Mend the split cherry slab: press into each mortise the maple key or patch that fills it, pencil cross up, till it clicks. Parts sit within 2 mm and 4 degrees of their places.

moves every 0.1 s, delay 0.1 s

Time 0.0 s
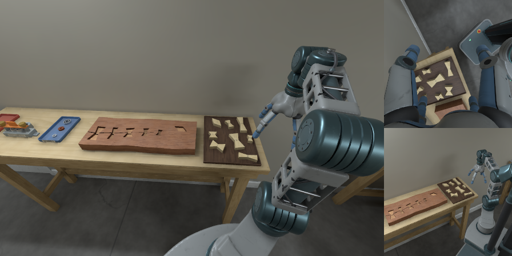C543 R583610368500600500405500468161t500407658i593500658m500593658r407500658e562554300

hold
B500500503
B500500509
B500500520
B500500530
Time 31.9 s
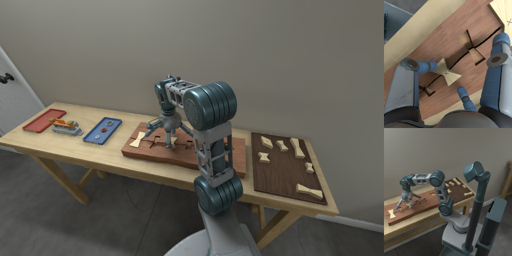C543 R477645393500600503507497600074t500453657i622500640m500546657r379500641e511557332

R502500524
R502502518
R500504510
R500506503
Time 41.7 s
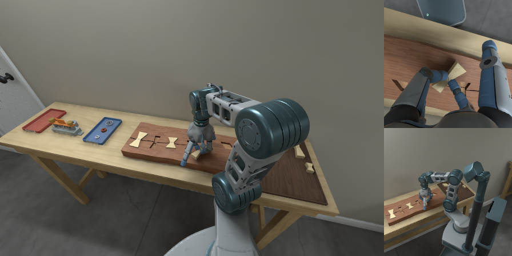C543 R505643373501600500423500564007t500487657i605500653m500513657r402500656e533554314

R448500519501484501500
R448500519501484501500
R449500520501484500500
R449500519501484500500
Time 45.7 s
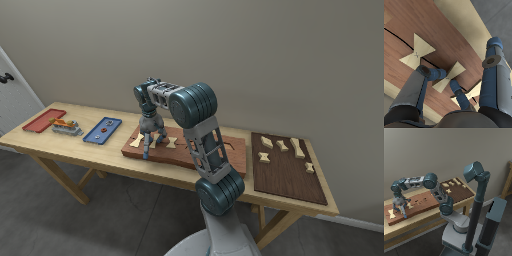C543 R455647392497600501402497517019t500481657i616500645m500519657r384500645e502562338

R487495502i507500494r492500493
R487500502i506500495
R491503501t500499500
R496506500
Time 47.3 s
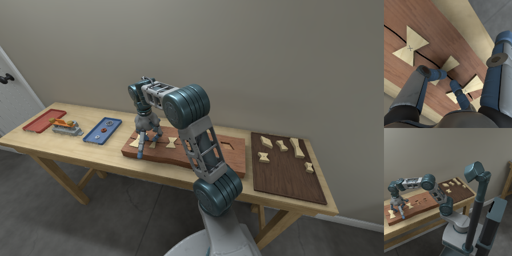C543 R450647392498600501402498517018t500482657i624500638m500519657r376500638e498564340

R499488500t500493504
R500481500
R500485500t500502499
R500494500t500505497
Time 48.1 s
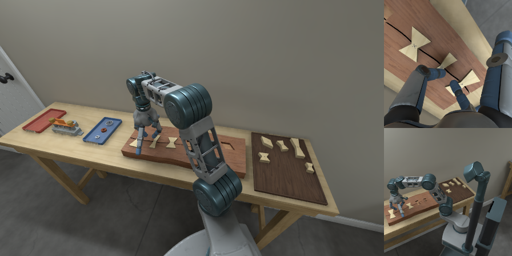C543 R450642392497600501401497517022t500479657i624500638m500520657r377500639e499563338

Rr518500513
Rm500502500r519500512
Rr520500511
Rr520500510
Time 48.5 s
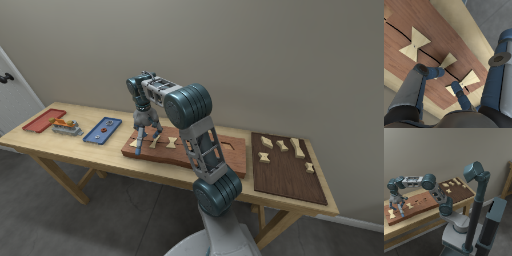C543 R450642392497600501401497517029t500476658i627500635m500524657r401500655e499563339

Rr521500508
Rr521500507
Rr522500506
Rr522500504
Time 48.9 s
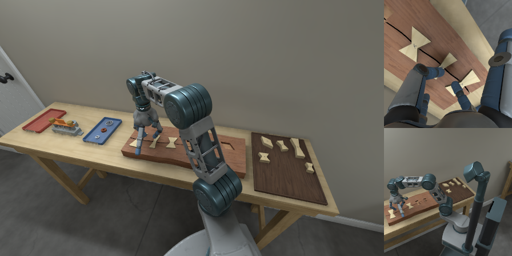C543 R450642392497600501401497517029t500476658i627500635m500524658r422500662e499563339

Rr522500503
Rr522500501
R502500500r522500500
R510499500r522500499
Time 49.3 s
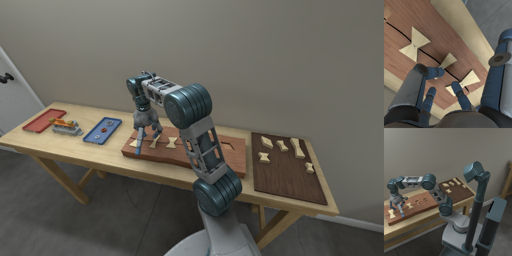C543 R451642392497600501401497517029t500476658i627500635m500524658r448500665e499563338

R521497500r522500497
R533497500500499500500r521500496
R542498500500498500500r521500494
R549499500500498500500r520500493
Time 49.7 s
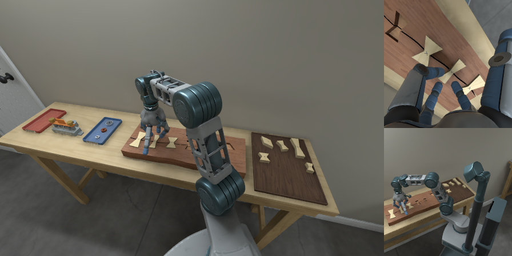C543 R463641392497600501401497516029t500476658i628500635m500524658r473500662e508560336

R553500500500498499500r520500492
R555500500500497499500r519500491
R556500500r518500490
R556500499499498499500r518500488
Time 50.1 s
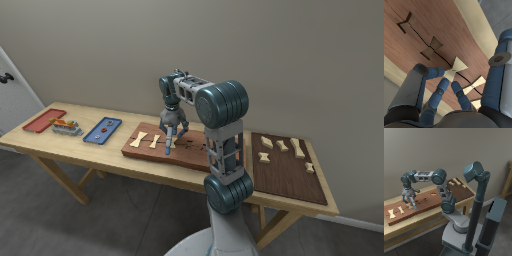C543 R486641392497600501401497512030t500476658i628500635m500524658r496500652e522556331

R556500499499497499500r517500487
R555500500r516500487
R556499500500498499500r515500486
R556499500500497499500r511500488
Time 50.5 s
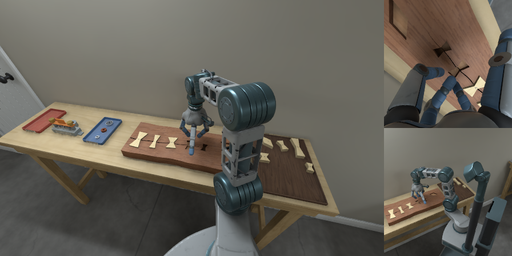C543 R513641392498600501400498508030t500476658i628500635m500524658r517500635e534555326

R555500499r507500490
R555500500500498499500r504500492
R555500500500498499500r502500493
R556500500500498499500r502500493
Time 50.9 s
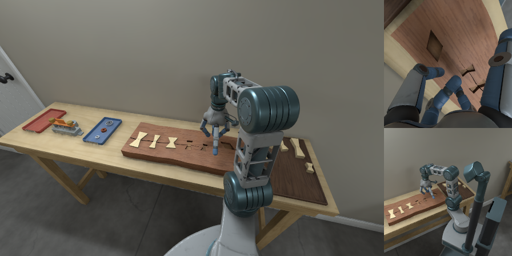C543 R533641392498600501400498505030t500476658i628500635m500524658r522500626e543555323

R556500500500498499500r501500493
R556500500500497499500r501500493
R555500499r501500493
R555500499500498500500r501500493
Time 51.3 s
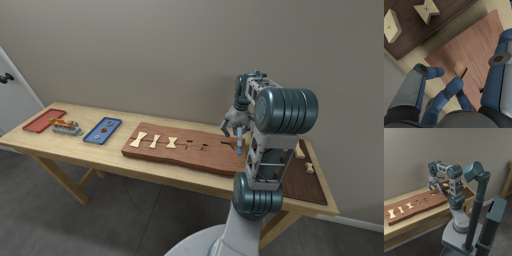C543 R560641392499600501400499501030t500476658i628500635m500524658r524500616e552555323

R555500500500498500500r501500493
R556500500500497499500r500500493
R555500500r500500493
R555500500500498499500r500500493
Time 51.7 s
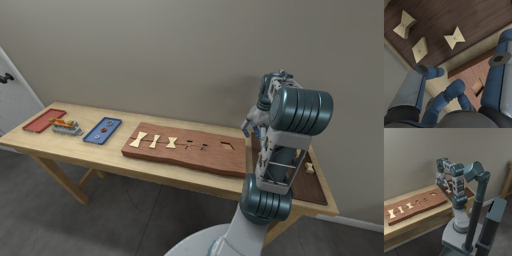C543 R581641392499600500400499497030t500476658i628500635m500524658r524500609e561557325

R556500500500498499500r500500493
R555501499500498499500r499500493
R553502499500498499500r499500493
R547505500500498499500
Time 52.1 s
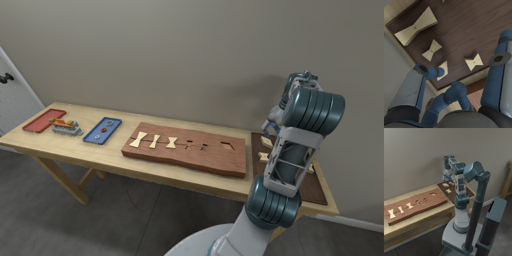C543 R604641392499600499400499494030t500476658i628500635m500524658r524500601e572560330

R539510501501498499500
R526515500
R514516499500499499500
R505510500
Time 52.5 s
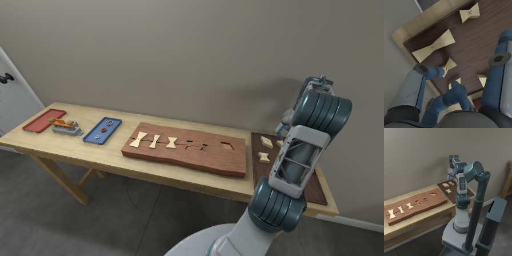C543 R616647392500600500400500492030t500476658i628500635m500524658r523500598e579564333

R501504501
hold
hold
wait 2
R500506500
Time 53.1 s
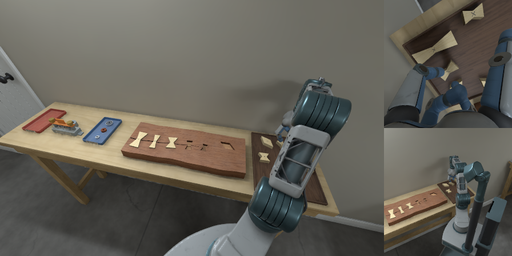C543 R617648392500600500400500491030t500476658i628500635m500524658r523500598e579564333

R500513500501499500500
R500518500
R500518500
R500515500
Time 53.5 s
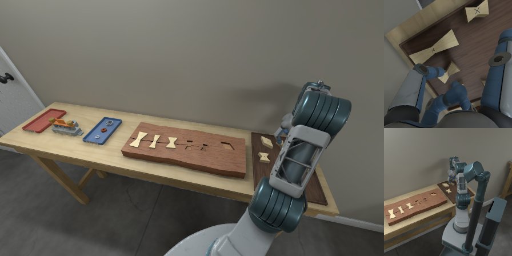C543 R617654392500600500400500490030t500476658i628500635m500524658r523500598e580565334

R500511500
hold
hold
R500500500
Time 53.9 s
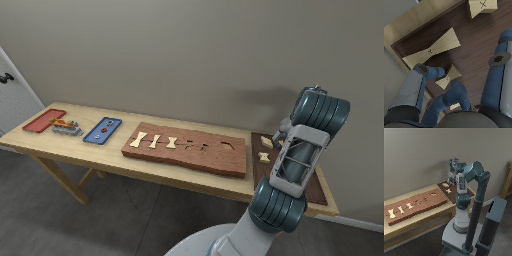C543 R617657392500600501400500490030t500476658i628500635m500524658r523500598e581566335

hold
Rt500511500m500492501
hold
Rt500509500m500491500
Rm500494499
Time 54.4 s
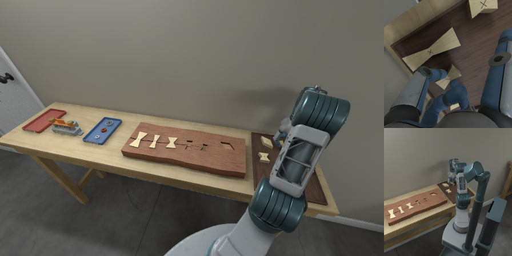C543 R617657392500600501400500491013t500485658i628500635m500518659r523500598e581566335

Rm500494498
Rt500502499m500491497
Rt500503498m500489496
Rt500504497m500487494
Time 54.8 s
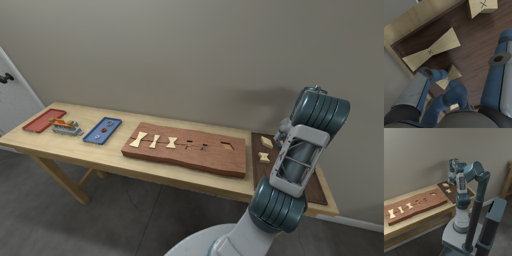C543 R617657392500600501400500491011t500485658i628500635m500515659r523500598e581566335

Rt500506497m500487494
Rt500508496m500487493
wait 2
R500492500
R500484500
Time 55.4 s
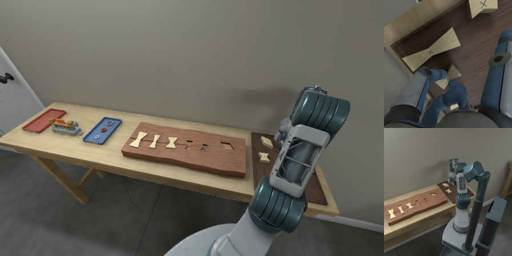C543 R617657392500600500400500491010t500484658i628500635m500514658r523500598e581566334

R500480500
R500482500
R500489500
hold
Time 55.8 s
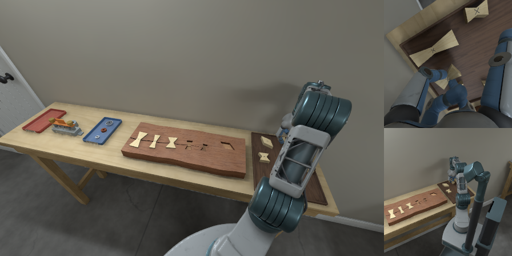C543 R617649392500600501400501491010t500484658i628500635m500514658r523500598e580564333

hold
hold
R493492500
R485484499500501500500
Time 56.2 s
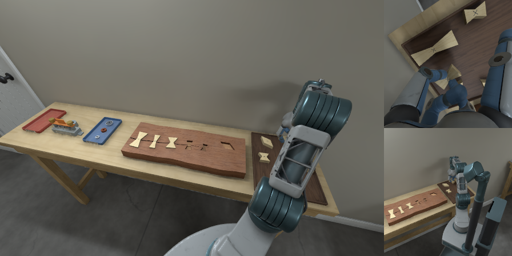C543 R616648392500600501400500491010t500484658i628500635m500514658r523500598e579564332

R471485499
R460491498500502500500
R451495498500503500500e477489487
R446498498500503500500
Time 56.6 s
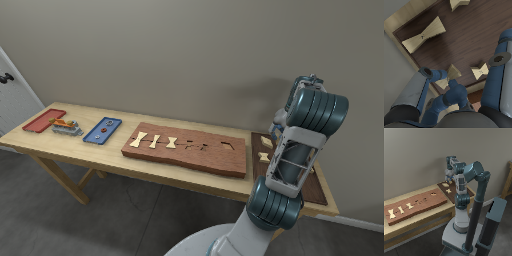C543 R600643391501600501400501493010t500484658i628500635m500514658r523500598e570559328

R444499497500503500500
R443500498499503501500
R443500498499503501500
R444500498500503500500
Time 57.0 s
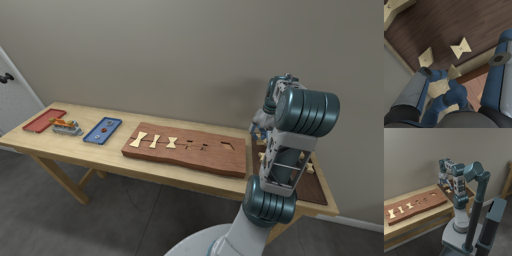C543 R573643390501600501400501499010t500484658i628500635m500514658r523500598e559556323

R443500498500503500500
R443500497500503500500
R443500497500503500500
R444500498500503500500
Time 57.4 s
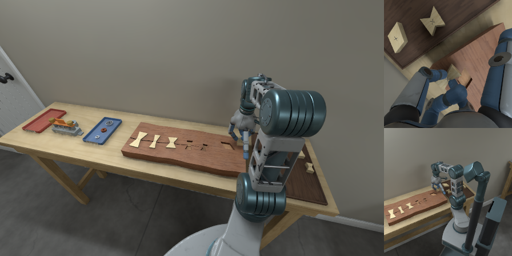C543 R552643389502600502400502503010t500484658i628500635m500514658r523500598e549554320

R443500498499503501500
R444500498499503501500
R443499497500502500500
R443499497500502500500
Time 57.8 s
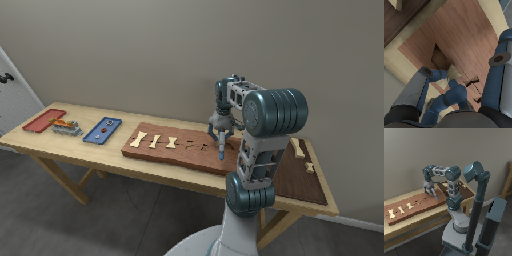C543 R528643388502600501400502507010t500484658i628500635m500514658r523500598e541554321

R445500498500503500500
R448501499500503500500
R454501498500502500500
R462502498500502501500
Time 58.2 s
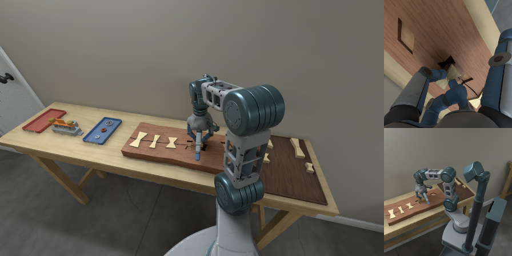C543 R506643387503600501401503511010t500484658i628500635m500514658r523500598e531554324

R473504499
R483504500
R491503500
hold
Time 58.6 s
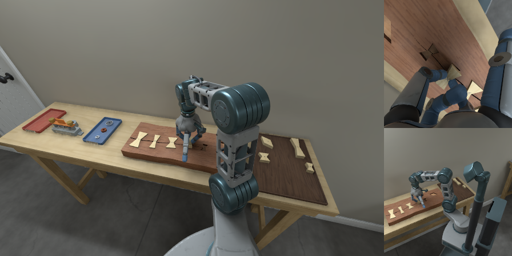C543 R498645387502600501401502513010t500484658i628500635m500514658r523500598e527555326

hold
hold
R501502500
R501505501499499500500
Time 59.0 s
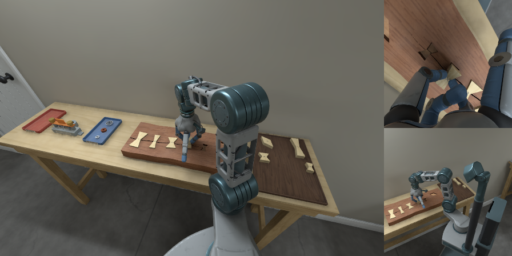C543 R498645387502600501401502512010t500484658i628500635m500514658r523500598e527555326

R501506501
R500505501
R500505499
R500504499
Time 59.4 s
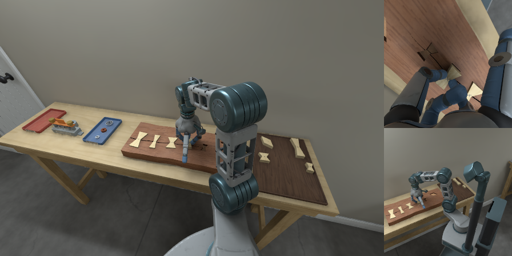C543 R498648387502600500401502512010t500485658i628500635m500513658r523500598e526555327

R500503500
hold
Rt500502500m500500499
Rt500504499m500501499
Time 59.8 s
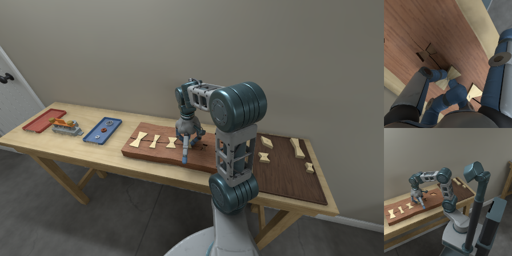C543 R498648387502600500401502512011t500484658i628500635m500515658r523500598e526555327

Rt500497500m500505500
Rt500494499m500507500
Rt500490498m500508499
Rt500494499m500503500
Rt500499500m500499500
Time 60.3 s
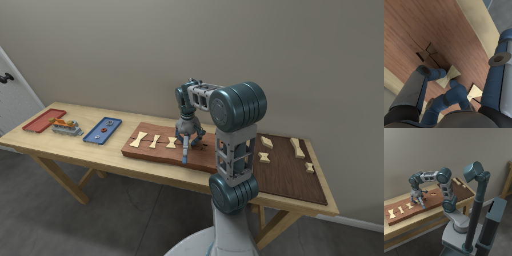C543 R498649387502600500401502512027t500476656i628500635m500522657r523500598e526555327

Rt500503501
hold
Rt500502500
hold
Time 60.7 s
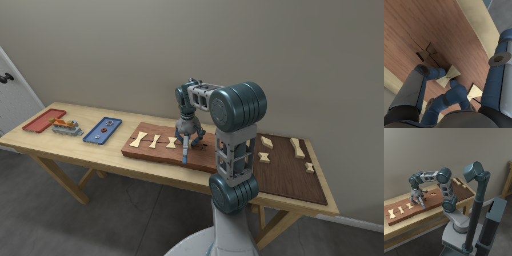C543 R498649387502600500401502512021t500480657i628500635m500520658r523500598e526555327

Rt500501500
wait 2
R500494500
R499488500
R493486500
R487489501500500501500
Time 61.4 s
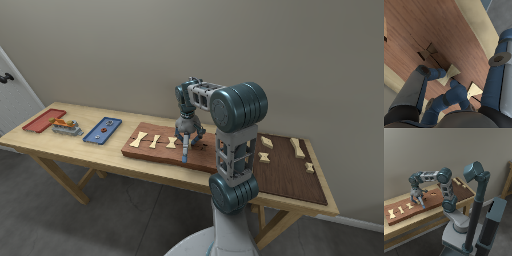C543 R497645387502600500401502512021t500480657i628500635m500520658r523500598e526555326

R485492501
R488494501500500501500
R493497500500500501500
R497499500
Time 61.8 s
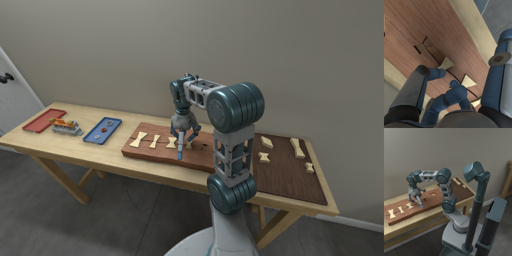C543 R492642387501600500401501512021t500480657i628500635m500520658r523500598e524555327

hold
hold
Rt500495500i497500503m500505500r458500556
Rr378500557
Rt500496500i497500503r358500533
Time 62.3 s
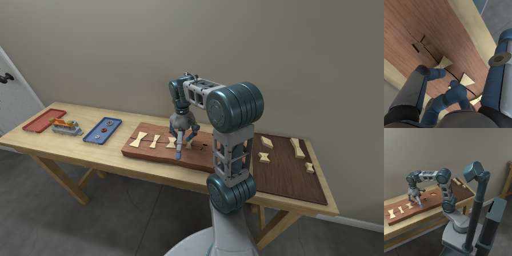C543 R492642387500600500401500512027t500477657i626500636m500523658r494500647e524555326

Rr391500499
R500503500
R500508500r483500489
R500510500r487500490
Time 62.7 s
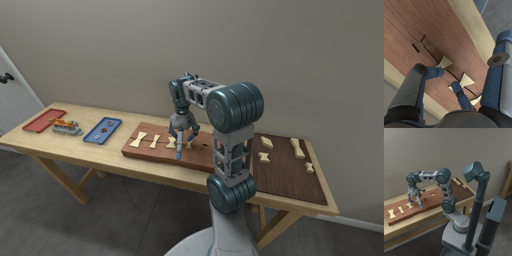C543 R491643387500600500401500512030t500475657i624500638m500524658r388500648e524555327

R500509500
R500509500r493500494
R500509500
R500509500
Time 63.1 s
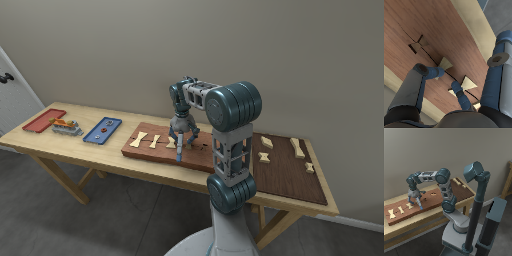C543 R492647387500600500401500512030t500475657i624500638m500525658r377500639e524556328

R500511500
R499512500
Rt500498502
Rt500497503
